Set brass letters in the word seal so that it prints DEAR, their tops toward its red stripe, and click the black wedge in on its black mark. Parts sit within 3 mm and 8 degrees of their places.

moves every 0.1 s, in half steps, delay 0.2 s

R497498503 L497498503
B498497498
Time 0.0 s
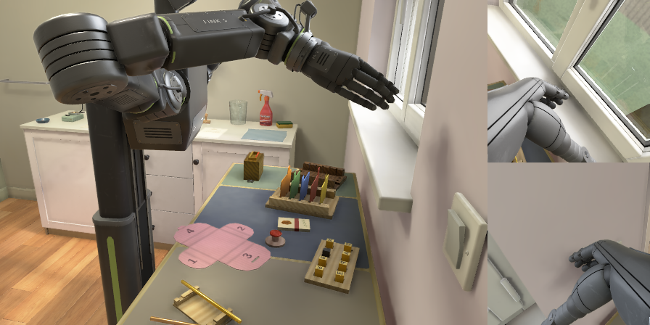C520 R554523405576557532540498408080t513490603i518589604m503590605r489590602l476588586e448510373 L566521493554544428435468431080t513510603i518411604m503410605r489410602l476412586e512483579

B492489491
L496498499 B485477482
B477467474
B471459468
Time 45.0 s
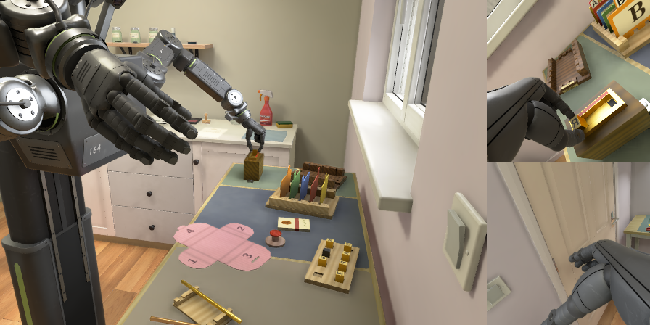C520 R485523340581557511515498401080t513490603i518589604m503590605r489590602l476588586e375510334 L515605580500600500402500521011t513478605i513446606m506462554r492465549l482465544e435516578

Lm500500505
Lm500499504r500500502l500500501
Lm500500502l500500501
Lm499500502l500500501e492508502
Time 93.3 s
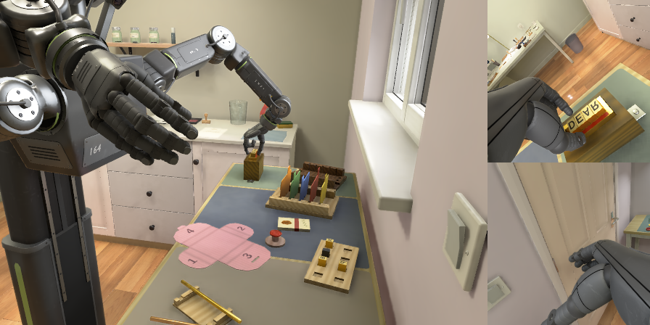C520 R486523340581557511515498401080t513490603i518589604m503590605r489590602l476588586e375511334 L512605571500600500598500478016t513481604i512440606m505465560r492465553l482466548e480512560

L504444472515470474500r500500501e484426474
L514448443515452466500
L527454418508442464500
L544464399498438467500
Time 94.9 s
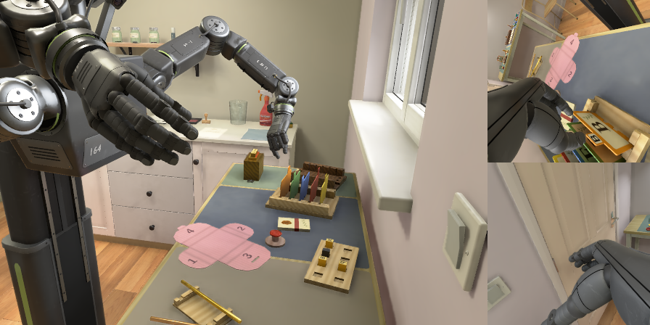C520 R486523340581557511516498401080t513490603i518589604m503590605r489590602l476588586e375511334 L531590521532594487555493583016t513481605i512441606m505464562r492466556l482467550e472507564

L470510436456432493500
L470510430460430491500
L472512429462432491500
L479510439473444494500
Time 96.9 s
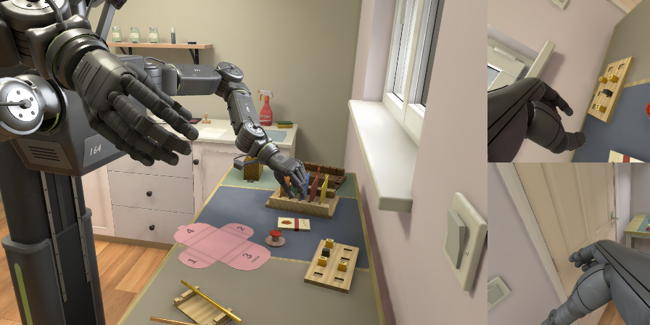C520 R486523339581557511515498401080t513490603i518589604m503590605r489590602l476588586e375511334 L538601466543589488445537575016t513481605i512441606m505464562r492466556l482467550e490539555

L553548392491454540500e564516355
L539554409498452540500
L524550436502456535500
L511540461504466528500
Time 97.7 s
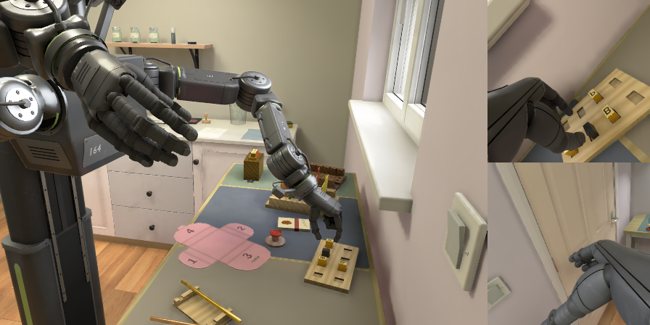C520 R485523339581557511515498401080t513490603i518589604m503590605r489590602l476588586e375511334 L551615439509599495410510542016t513481605i512441606m505464562r492466556l482467550e508542518

hold
hold
L498510501504498505500
L499520498505494509500
L499528498506494513500
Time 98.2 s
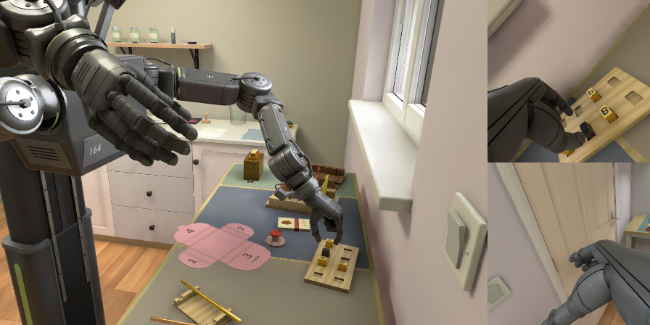C520 R485523339581557511515498401080t513490603i518589604m503590605r489590602l476588586e375511334 L552616438508600496409509541016t513481605i512441606m505464562r492466556l482467550e508543517

L499530498505496511500
L498526499505498509500
L498518501
L499510502
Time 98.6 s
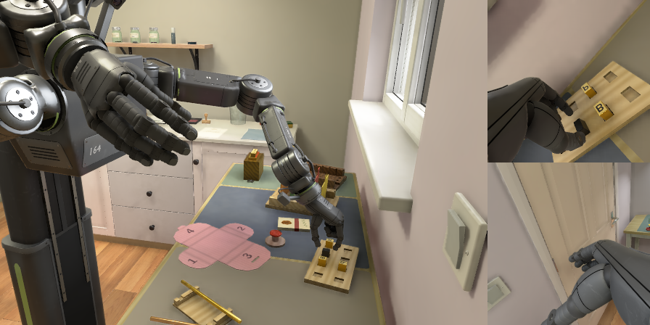C520 R485523339581557511515498401080t513490603i518589604m503590605r489590602l476588586e375511334 L551620438501600499408502539016t513481605i512441606m505464562r492466556l482467550e509544513

hold
hold
hold
Lt500497500i500504500
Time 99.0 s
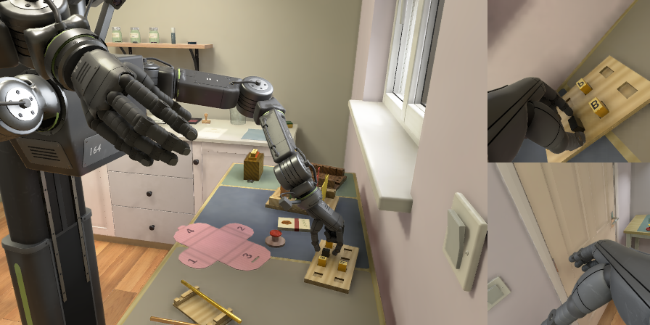C520 R485523339581557511515498401080t513490603i518589604m503590605r489590602l476588586e375511334 L551622438500600500408500539016t513481605i512441606m505464562r492466556l482467550e509545513

Lt500495500i500506500
Lt500495500i500506500
Lt500496500i501506500
Lt500496500i501506500
Lt500496500i501507500
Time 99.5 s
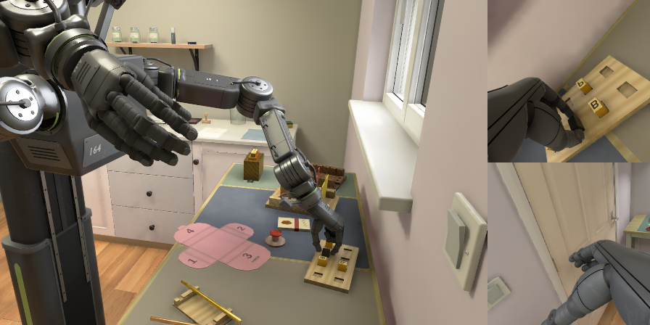C520 R485523339581557511515498401080t513490603i518589604m503590605r489590602l476588586e375511334 L551622438500600500408500539008t513476605i513446606m505464562r492466556l482467550e509545513

Lt500497499i500505498
Lt500492498i501508497m500500498r500500498l500500498
L499496502m500500497
L499478502t501490497i502509497r500500497
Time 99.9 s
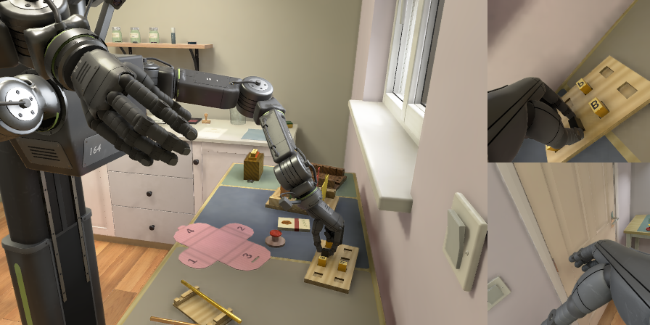C520 R485523339581557511515498401080t513490603i518589604m503590605r489590602l476588586e375511334 L551622438500600500408500539006t513475605i513449606m505464562r492466556l482467550e509545513

L499460502499500498500m500500497l501500498e502474508
L495448506494500487500r500500498e499474525
L492444515489498476500e496482541
L484436536484498467500t501491498m500500497r500500498l500500498e488488571
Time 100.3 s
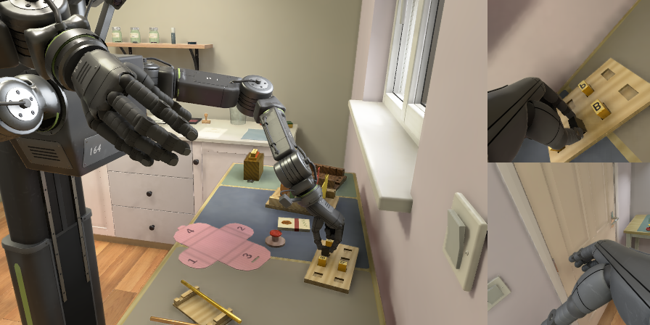C520 R486523339581557511515498401080t513490603i518589604m503590605r489590602l476588586e375511334 L551619438501600500408501539005t513475604i514450606m505463559r492466552l483467547e509542514

L476428559481496464500e479492594
L469426585483496465500e468486614
L463430603487494471500i500508498m500499498r500499498l500499499
L460438617494494479500
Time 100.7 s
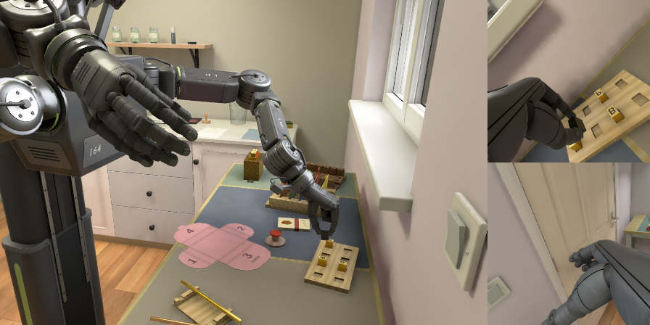C520 R485523339581557512516498401080t513490603i518589604m503590605r489590602l476588586e375511334 L550610442515599493409517537006t513475605i514450606m506463556r492467551l482467546e507541523

L458448624497494484500
L457456628501494489500
L456462630503494491500
L457466632506494494500
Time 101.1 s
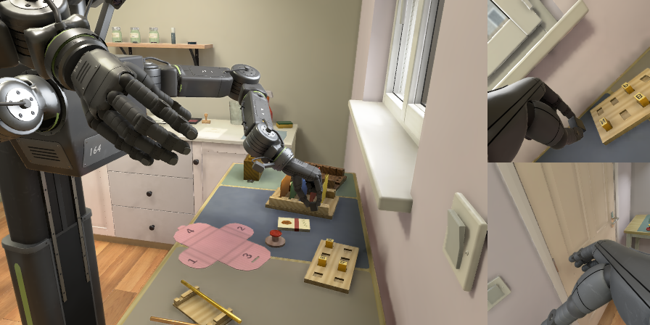C520 R485523339581557512516498401080t513490603i518589604m503590605r489590602l476588586e375511334 L544599459529595489411532533006t513474605i513449606m506462554r492466549l482466545e499539543

L457472632509494495500
L457476632510494499500
L457478632510492499500
L457480632511492501500
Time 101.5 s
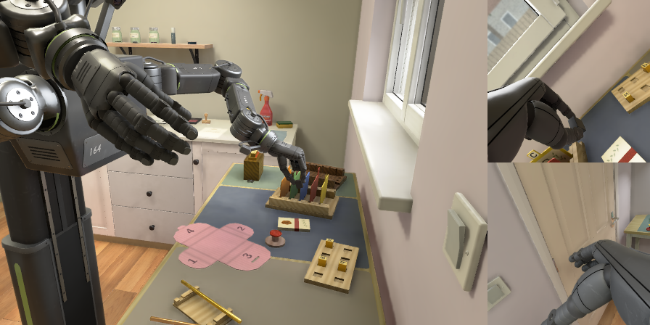C520 R485523340581557511516498401080t513490603i518589604m503590605r489590602l476588586e375511334 L538593480534594492412535531006t513474605i513449606m506462554r492466549l482466545e484537561

L457482632513492500500
L457486632513494502500e349504554
L457490632512494505500e346508543
L456492630512492505500
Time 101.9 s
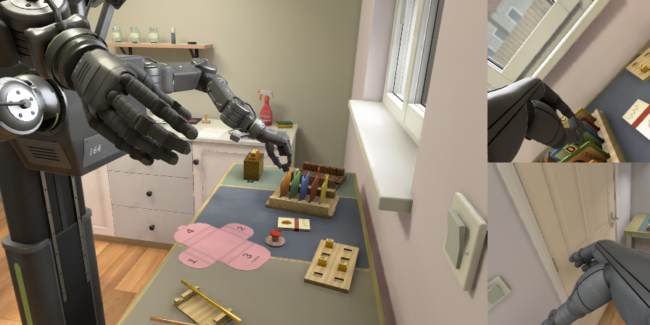C520 R485523340581557511516498401080t513490603i518589604m503590605r489590602l476588586e375511334 L530590504534594500410533529006t513474605i513449606m506462554r492466549l482466545e456537577

L456494630510492505500
L458496630510492505500
L459500632508494506500
L459504634506494505500
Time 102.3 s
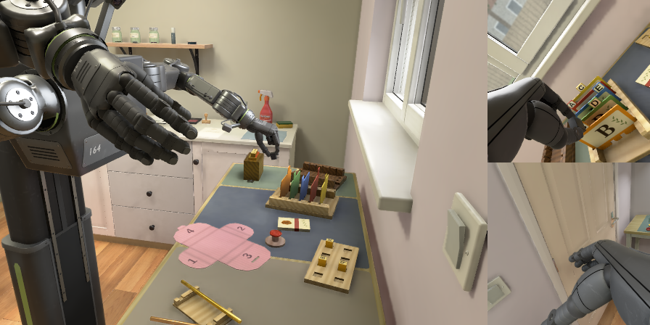C520 R485523340581557511516498401080t513490603i518589604m503590605r489590602l476588586e375511334 L524589523532595506409529528006t513474605i513449606m506462554r492466549l482466545e438537580

L457508634502494506500
L459516634497494505500
L460524629493494504500
L467534610484496501500
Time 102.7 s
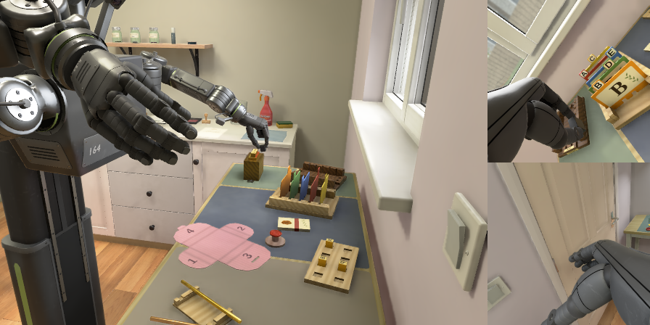C520 R485523340581557511516498401080t513490603i518589604m503590605r489590602l476588586e375511334 L516590546528595510407525526006t513474605i513449606m506462554r492466549l482466545e417527578

L473540590476498497500
L483536560476500497500
L490528535480500496500
L494516514487500498500
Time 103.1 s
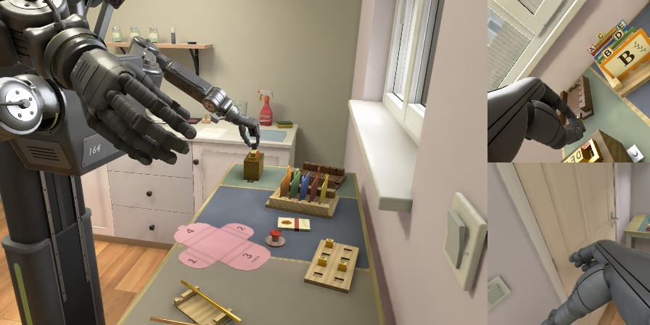C520 R485523340581557511515498401080t513490603i518589604m503590605r489590602l476588586e375511334 L511595563528596501406527522006t513474605i513449606m506462554r492466549l482466545e417518577

L497506505493500498500
hold
hold
hold
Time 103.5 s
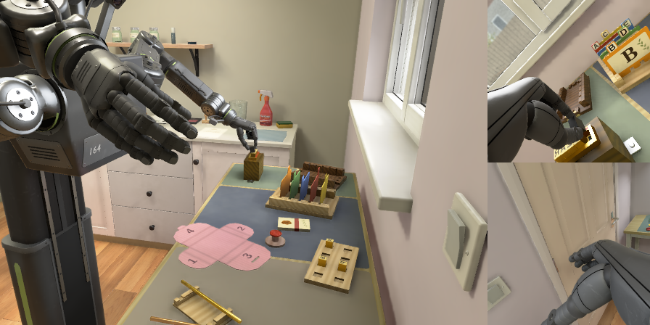C520 R485523340581557511515498401080t513490603i518589604m503590605r489590602l476588586e375511334 L510598566529596494407530520006t513474605i513449606m506462554r492466549l482466545e419516577

hold
hold
hold
L499500498
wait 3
L500500500501500504500
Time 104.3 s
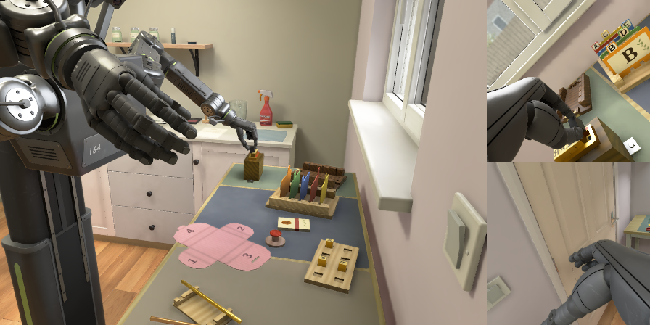C520 R485523340581557511515498401080t513490603i518589604m503590605r489590602l476588586e375510334 L510598566529595494407530520006t513474605i513449606m506462554r492466549l482466545e419517577

L504504499503498510500
L506508498502498512500
L504510501
L503512503
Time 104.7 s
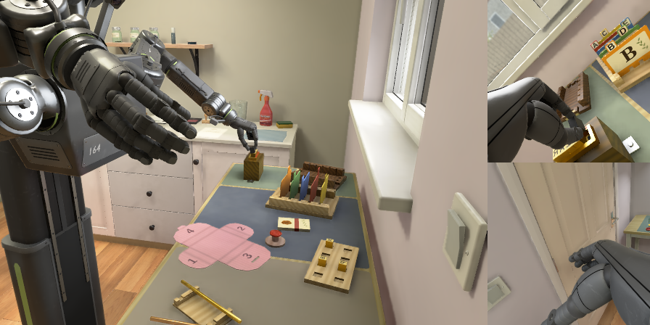C520 R485523340581557511515498401080t513490603i518589604m503590605r489590602l476588586e375511334 L510599566526597495405526519006t513474605i513449606m506462554r492466549l482466545e421515577

L502512506501500502500
L500512506
L498512507t502492498i501510497r500499499l500499499
L497512505
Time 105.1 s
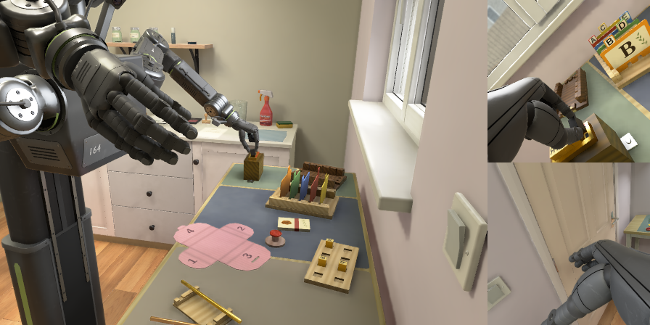C520 R485523340581557511515498401080t513490603i518589604m503590605r489590602l476588586e375511334 L511601566523597495405524519006t513474605i513449606m506462554r492466549l482466545e423515577

L494510502501500504500
L498508501504500513500
L502508499506500525500
L508510498508500533500
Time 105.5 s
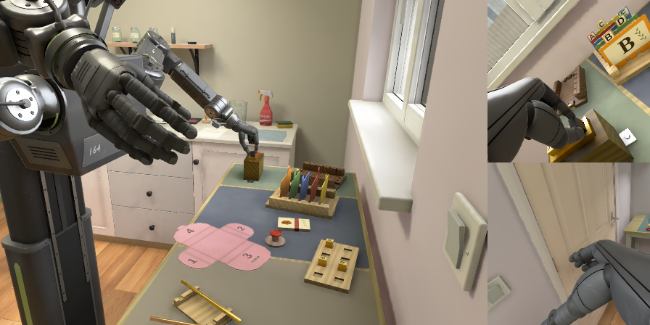C520 R485523340581557511515498401080t513490603i518589604m503590605r489590602l476588586e375511334 L510603567521598495404522519006t514475605i513449606m506462554r492465548l482465544e425515578

L509512495509500535500
L508512493506500527500
hold
hold
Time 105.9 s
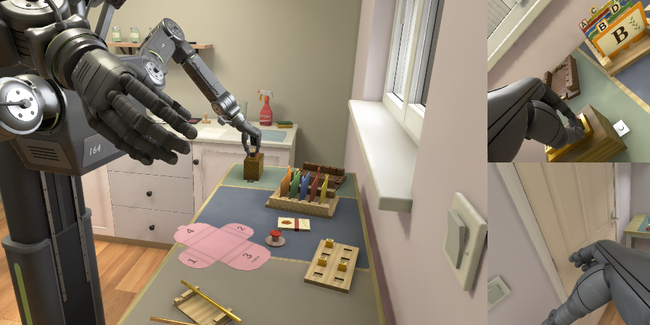C520 R486523340581557511515498401080t513490603i518589604m503590605r489590602l476588586e375510334 L511604567505600499402505520006t514475605i513449606m506462554r492465548l482465544e437506575

hold
hold
hold
Lt500493499i501507498
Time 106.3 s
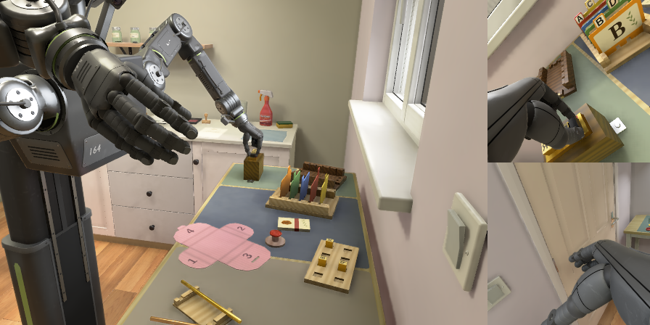C520 R485523340581557511515498401080t513490603i518589604m503590605r489590602l476588586e375510334 L512605567501600500402501520006t514475605i513450606m506462554r492465548l482465544e444503573

Lt500498499i500502499
Lt500501500i500499500
Li500499500
Lt501502500i500498500
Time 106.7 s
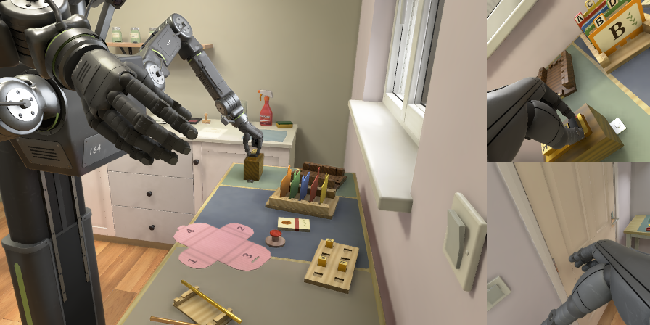C520 R485523340581557511515498401080t513490603i518589604m503590605r489590602l476588586e375510334 L512605567501600500402501520007t513476605i513449606m506462554r492465548l482465544e444503573

Lt501502500i500498500
Lt500505500i499493500m500500501r500500501l500500501
Li499493500m500501504l500502502
Lt499502499i500495499m500500504r500501505l500502503
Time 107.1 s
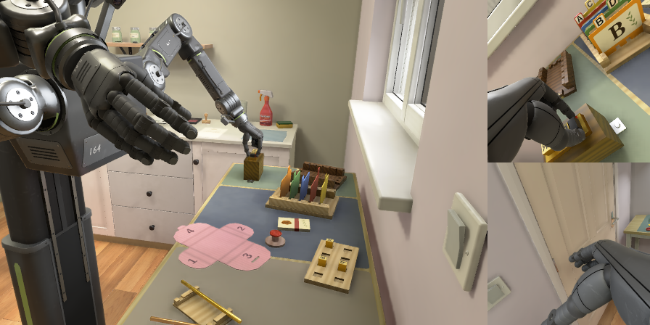C520 R485523340581557511515498401080t513490603i518589604m503590605r489590602l476588586e375511334 L512605567501600500402501520011t514478605i513447606m506462554r492465548l482465544e444503573

Lm500501505l500501502
Lt499500500m500500504l500500502
Lm500501503r500500502
L498498501m500500502
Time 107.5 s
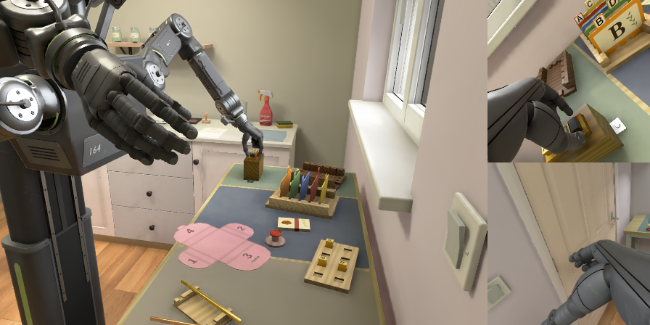C520 R485523340581557511515498401080t513490603i518589604m503590605r489590602l476588586e375511334 L512605567501600500402501520016t513481604i513441605m506463560r492466553l482467547e444503573

L498484501499500498500r500500502l501500503
L496472501496500493500
L491470505492500480500
L488476508486500469500
L486486508485502463500
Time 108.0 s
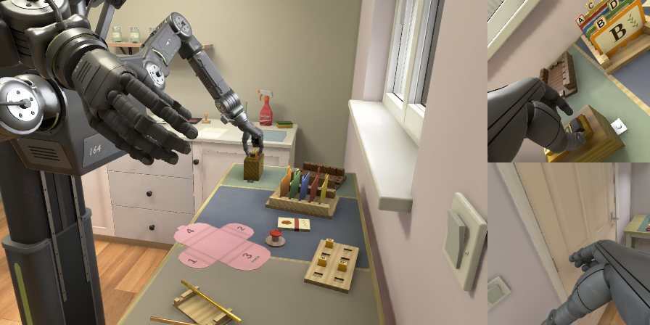C520 R486523340581557511515498401080t513490603i518589604m503590605r489590602l476588586e375510334 L512603567502600499402502520016t513481605i513440605m506463562r492466555l482467550e443501573

L486492508485502465500
L491496505489502476500
L496498501494500487500
hold
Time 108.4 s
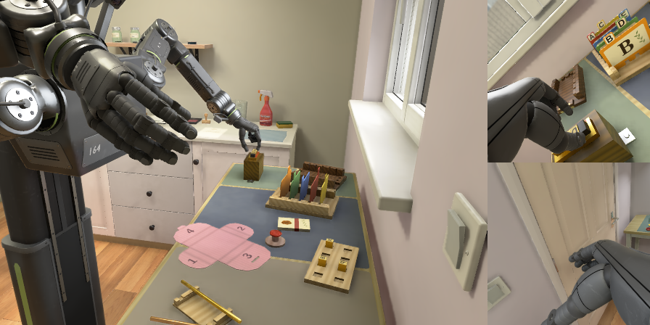C520 R485523340581557511516498401080t513490603i518589604m503590605r489590602l476588586e375511334 L510600568520598492404521520016t513481605i513440605m506463562r492466555l482467550e430508576

hold
hold
L498500501
Lt504498500i500497500m500500501
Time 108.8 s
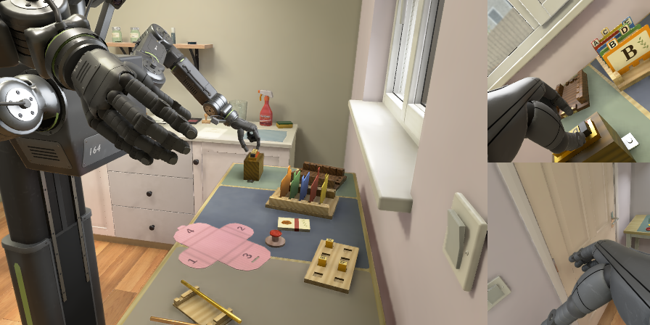C520 R485523340581557511515498401080t513490603i518589604m503590605r489590602l476588586e375511334 L510600568525596490406527519016t513481605i513440605m506463562r492466555l482467550e427511577

Lt523488498i500480500m499500512r500501506l500500501
Lt540471488i503461493m497476539r498494527l499500513
Lt539456474i505453484m498432537r495461544l494483533
Lt517449464i507461478m499415511r493423527l485447531
Lt495458468i507479484m501436488r492421498l484436510
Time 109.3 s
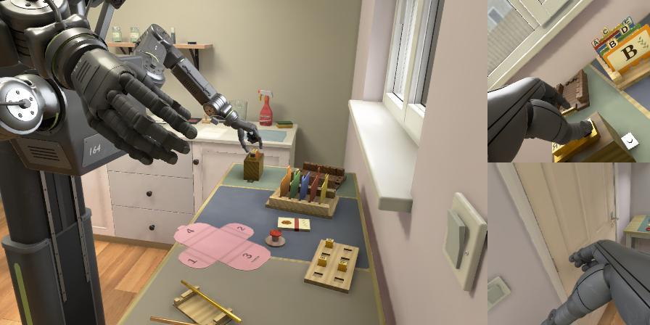C520 R485523340581557511515498401080t513490603i518589604m503590605r489590602l476588586e375510334 L510600568525596490406527519016t536470603i513420605m504462580r492467565l482468554e427511577

Lt489475481i505491491m501472485r499451482l488452491
Lt495492493i502500500m500494495r501483487
Lt498505504i495519515m499518510r502503502l499496497
Lt494518511i492546524m500560511r502537517l502517509
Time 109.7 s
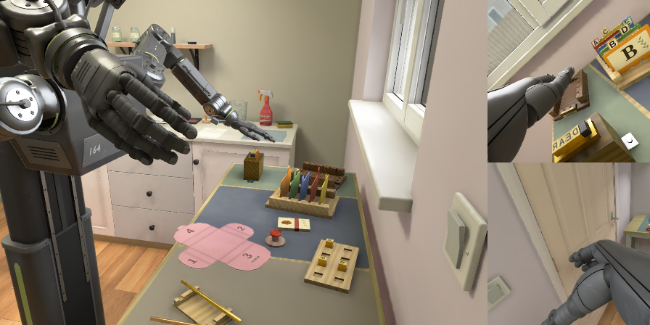C520 R485523340581557511515498401080t513490603i518589604m503590605r489590602l476588586e375510334 L510600568525596490406527519024t551415563i522381583m504376591r484382586l466403578e427511577

Lt484530511i493567518m501578486r505574502l510551506
Lt475537501i498560505m502561463r506573470l514560484
Lt477531494i501534498m501528465r504544455l512543464
Lt484520494m501507483l508516469
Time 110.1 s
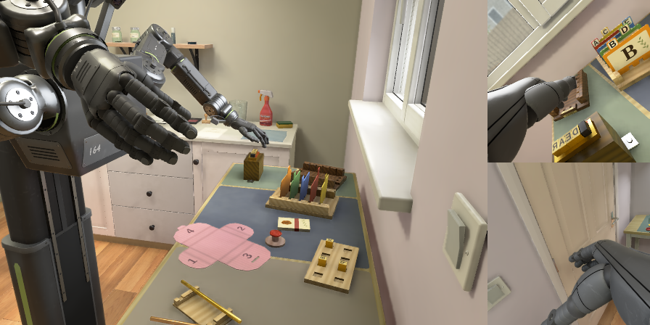C520 R485523340581557511515498401080t513490603i518589604m503590605r489590602l476588586e375511334 L510600568525596490406527519000t543431574i514424607m503435601r487422601l469424587e427511577

Lt493508497i500503499m500502494
Lt497502499i500503499m500501496l501500495
L498502501t499502499l500500498
L498508501
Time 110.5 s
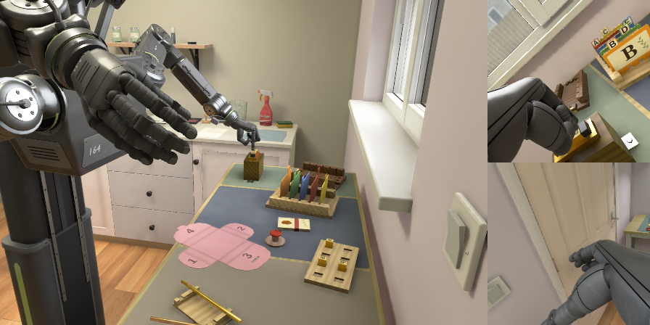C520 R485523340581557511515498401080t513490603i518589604m503590605r489590602l476588586e375511334 L510600568525596490406527519000t520461569i514458605m505463565r491466556l481468551e427511577

L498512501t498501499
L498514501
L498514501
L496514501
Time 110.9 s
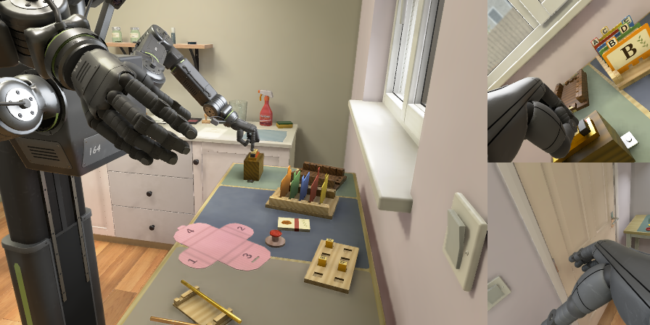C520 R485523340581557511515498401080t513490603i518589604m503590605r489590602l476588586e375511334 L510601568525596489406527519000t519463568i514460605m505464563r491466556l481467550e427513577

L494514502
L494512502
L494514502
L492518502
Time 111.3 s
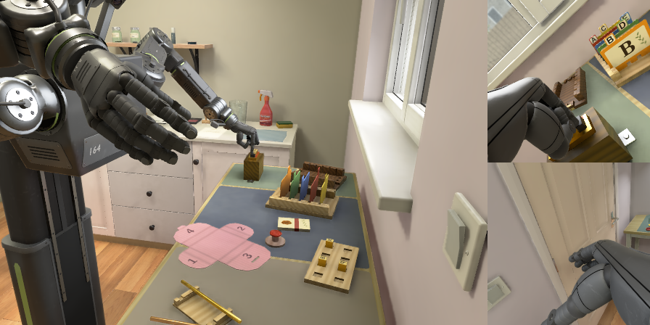C520 R485523340581557511515498401080t513490603i518589604m503590605r489590602l476588586e375510334 L510603568525596489406527519000t518463568i514459605m505464563r491466556l481467550e427514578

hold
L497518503
hold
L501518502501500502500
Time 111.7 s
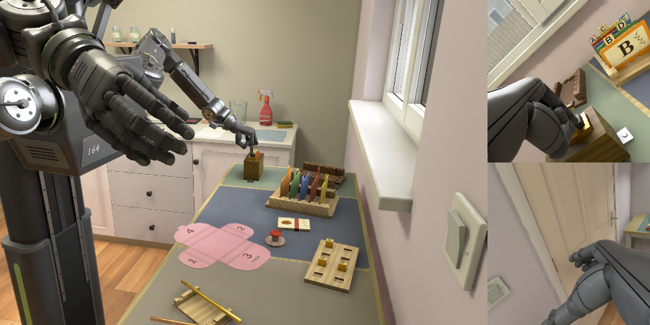C520 R485523339581557511515498401080t513490603i518589604m503590605r489590602l476588586e375510334 L509604568526596489406528519000t518463568i514456606m505464563r491466556l481467550e426515578

Li501505498
Li501506498
Li501507498
L501516502i502510497
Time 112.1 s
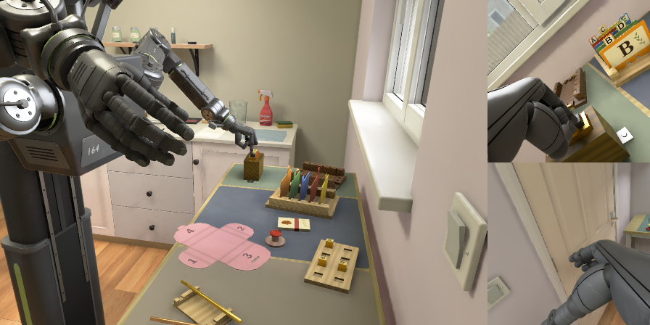C520 R485523339581557511515498401080t513490603i518589604m503590605r489590602l476588586e375511334 L509604568527596489406529519000t518463568i514456606m505464563r491466556l481467550e426515578

L504504501i501509497
L508488500
L503460495
L488432489i501506498
